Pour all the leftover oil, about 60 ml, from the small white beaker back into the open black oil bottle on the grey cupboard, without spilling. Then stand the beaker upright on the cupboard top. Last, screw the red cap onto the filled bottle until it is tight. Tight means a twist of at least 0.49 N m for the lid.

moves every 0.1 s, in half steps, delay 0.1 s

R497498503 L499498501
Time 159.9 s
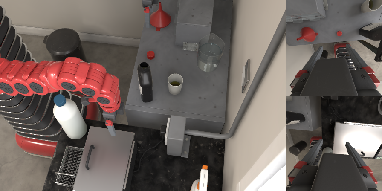C561 R460774368500600500483500402080e411708377 L491781496500600500483500402080e447710520

L499500496499502499500
Re504500499 L505506487497506494500e499516496
L508510479493508490500
L511514474493510487500
L512516472493510487500
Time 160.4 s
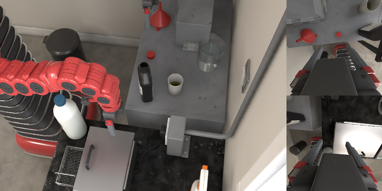C561 R460774368500600500483500402080e411708377 L492782494502600499480499402080e447712519

L514516468492512486500
Re506496500 L516516467491512487500e486616453
L520520460489514483500e479642427
L522530456485514478500e468652410
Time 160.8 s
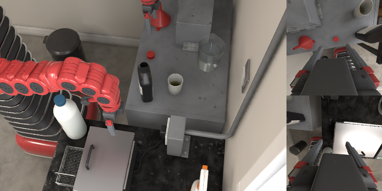C561 R460774368500600500482500402080e411708377 L495784487510599494471497404080e445721516

L523548451481514477500e460644404
R497496500 L524558440480518472500e456622410
L527558432480522469500e458602422
L531548425483526467500e466584436
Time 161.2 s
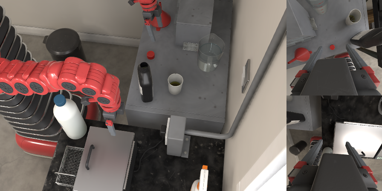C561 R460774368500600500482500402080e411708377 L499789479521596483462492408080e440738505

L534542425482528465500e477580451
L536544424482528465500e479580465
L536540424482528465500e485580475
L534540422482526465500
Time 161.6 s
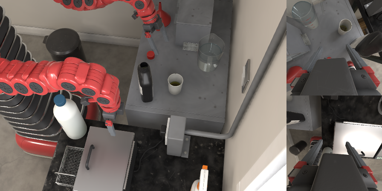C561 R460774368500600500482500402080e411708377 L506799464535587467445491417080e434754495

L536536424480526464500
R497498503 L534536422480526464500
L532534422479528465500
L529532425480526467500
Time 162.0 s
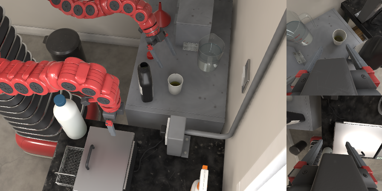C561 R460774368500600500483500402080e411708377 L512806451544576452431494428080e433764496

L525526436481522471500
L519520453485516478500
L512512475489510485500
hold
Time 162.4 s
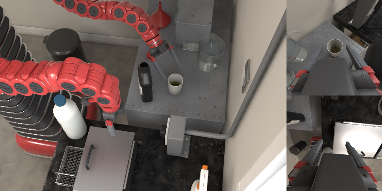C561 R460774368500600500482500402080e411708377 L516811441548565440422499437080e436766499

L500498500
hold
L497496500
hold
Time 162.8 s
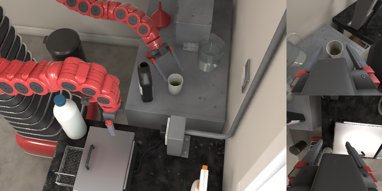C561 R460774368500600500483500402080e411708377 L517811439549561438421500438080e436767501

hold
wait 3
L496496501
L494494503
hold
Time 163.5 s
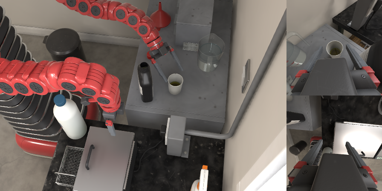C561 R460774368500600500483500402080e411708377 L517811439549561438421500438080e436767501

hold
hold
L500506500
L502516496
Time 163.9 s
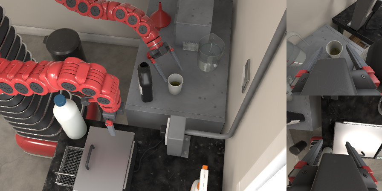C561 R460774368500600500482500402080e411708377 L516811439549561438421500438080e436767501

L505536490
L508554488
L512566484
L516570485
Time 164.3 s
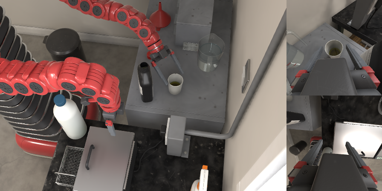C561 R460774368500600500482500402080e411708377 L517818437548561437421500439080e441767502

L515564484
L516548485
L509532486
L505518490
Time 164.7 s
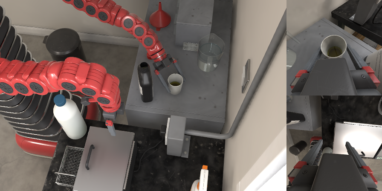C561 R460774368500600500483500402080e411708377 L521829434548561437421500439080e445770497

hold
hold
L497494503
L496494501500500500497
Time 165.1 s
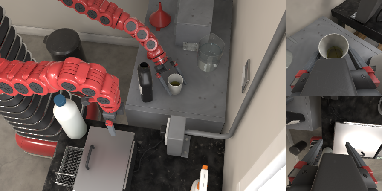C561 R460774368500600500483500402080e411708377 L522831433548561438421500439080e446770496

hold
L496494501500500500497
L496496504
L496496504500500500497
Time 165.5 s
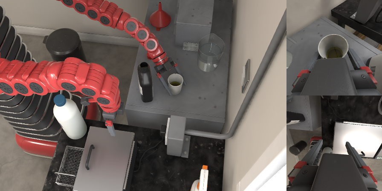C561 R460774368500600500482500402080e411708377 L522831433548561438421500439074e446770496

hold
L496494504500500500497
hold
L496494504500500500497
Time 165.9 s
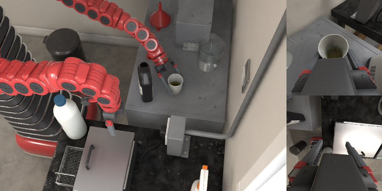C561 R460774368500600500483500402080e411708377 L522831433548561438421500439068e446770496

L494496503
L494496503499500499497
hold
L494496503500500500497
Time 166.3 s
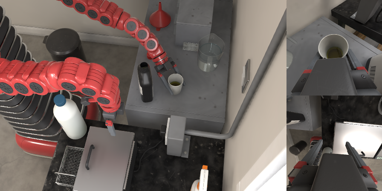C561 R460774368500600500483500402080e411708377 L522831433548561438421500439063e446770496

hold
hold
hold
hold
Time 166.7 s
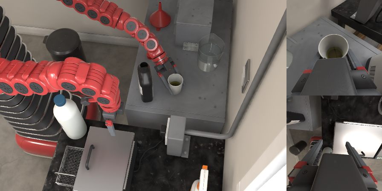C561 R460774368500600500482500402080e411708377 L522831433548561438421500439063e446770496

hold
Le495508494
Le491516490
hold
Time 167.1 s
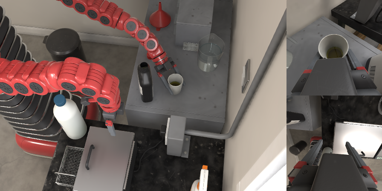C561 R460774368500600500482500402080e411708377 L522831433548561438421500439063e446770496

Le491514487
hold
hold
Le502492487
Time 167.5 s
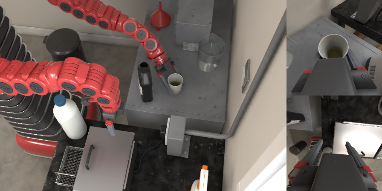C561 R460774368500600500483500402080e411708377 L521831433548561438421500439063e443774494

L497492503
L496482501501500499500
L498466507503500497500
L498446515509504492500
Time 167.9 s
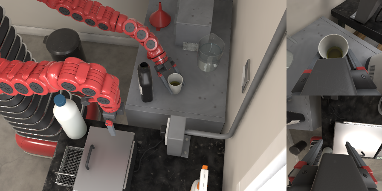C561 R460774368500600500483500402080e411708377 L521830433548562438421500439063e442774493

L499426525516508488500
L494418538525512485500
L492410545532514482500
L487404545535518479500
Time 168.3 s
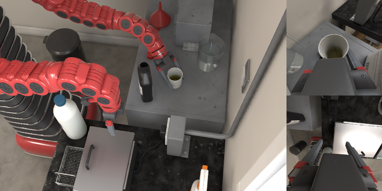C561 R460774368500600500482500402080e411708377 L521818437549565442418511443063e439773495

L476404541536518477500
L466406540538518476500
L456406532538518476500
L448406526539520478500e484456521
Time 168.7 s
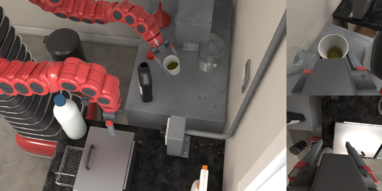C561 R460774368500600500483500402080e411708377 L517803444553569451417534456063e436768499

L440410523538518479500
L434416517536518480500
L437424512530516483500
L450438508523512487500
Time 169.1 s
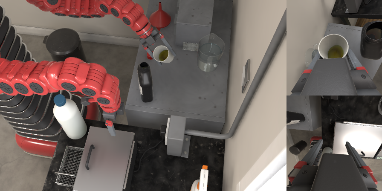C561 R460774368500600500483500402080e411708377 L507788447558571461419552474063e433762503

L464458506514508492500
hold
L493488504
hold
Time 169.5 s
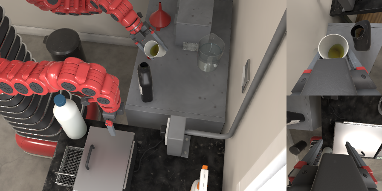C561 R460774368500600500482500402080e411708377 L501782448560572465420558483063e432759503

hold
hold
hold
hold
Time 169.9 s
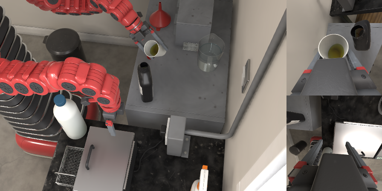C561 R460774368500600500483500402080e411708377 L501781448560572465420558483063e432759503

hold
hold
L497498500504500496500
L494498497510500491500
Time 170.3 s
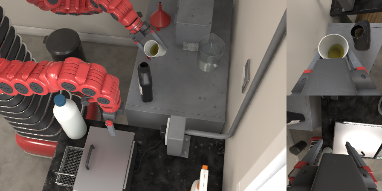C561 R460774368500600500482500402080e411708377 L501781448560572465420558483063e432759503

L491498490518500487500
L488498487522500483500
L486498485523500481500
L488498487523500481500
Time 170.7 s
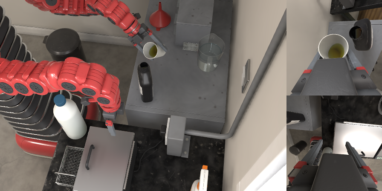C561 R460774368500600500482500402080e411708377 L500781446565570472425565489063e429759498

L490496493519500482500
L493494495516500485500
L497492500513500488500
L497492500512500489500
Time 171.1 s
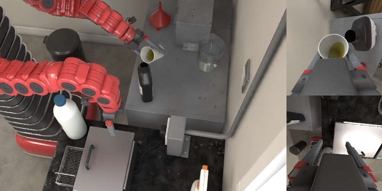C561 R460774368500600500483500402080e411708377 L499781444572567479431573496063e426760495

L499494501510500491500
L496494501509500492500
L497494503506500495500
L497496503504500496500
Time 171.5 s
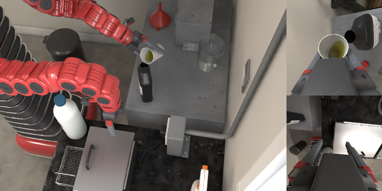C561 R460774368500600500482500402080e411708377 L499781444576563483436577502063e424760493

L498496504504500496500
L498496504504500496500
L497496503504500496500
L497496503
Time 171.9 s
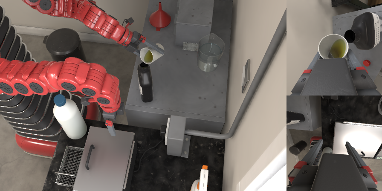C561 R460774368500600500482500402080e411708377 L499780444577562485438578504063e424760493

L497496503503500497500
L498496504504500496500
L498496504504500496500
L498494504504500496500
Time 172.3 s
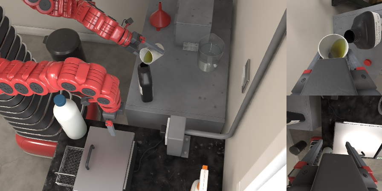C561 R460774368500600500482500402080e411708377 L499780444578561486439579505063e423761492

L499494501504500496500
L499494501
L499494501504500496500
hold
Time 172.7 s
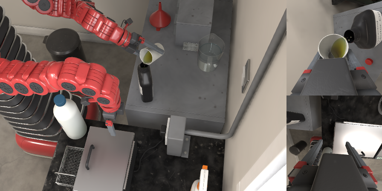C561 R460774368500600500483500402080e411708377 L499780444579560488441580507063e423760491

L497496503504500496500e496510487
L497496503e496514487
L497494503504500496500
L498494504504500496500
